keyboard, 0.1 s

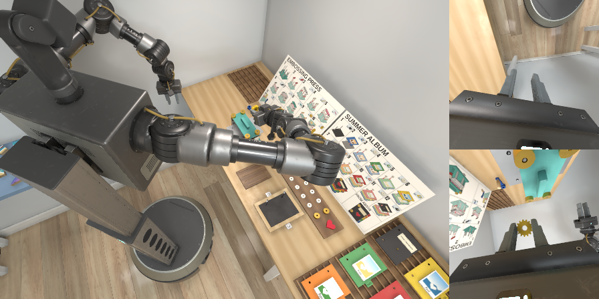R 113 804 726, -37 52 77, -90 2 -44, 30. L -293 874 864, 0 100 0, -100 0 -8, 32. Base. Camera 1027, -3 84 54, 100 4 0

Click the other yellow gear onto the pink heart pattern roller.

R> d4 f9 s25 x30
